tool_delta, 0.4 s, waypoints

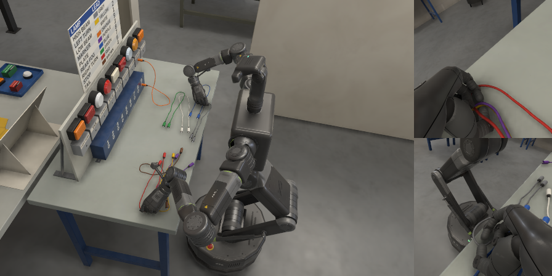R 104 1296 1489, 45 89 7, 15 0 -99, 0, tips 18 36 106, 20 57 107, 7 44 68, -10 41 59, -21 39 55. L -166 1305 775, -26 95 18, 57 0 82, 2, tips 18 -34 104, 18 -60 106, 6 -43 69, -10 -42 60, -22 -40 55. Base. Camera 1299, 6 73 68, 100 -8 0

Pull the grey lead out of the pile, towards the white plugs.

R500500500500500500512t499493500i498510500m499500506r500499504l501500505 L500501500500500500532t498522503i497477501m500500507r500501503l501500503 B500500500
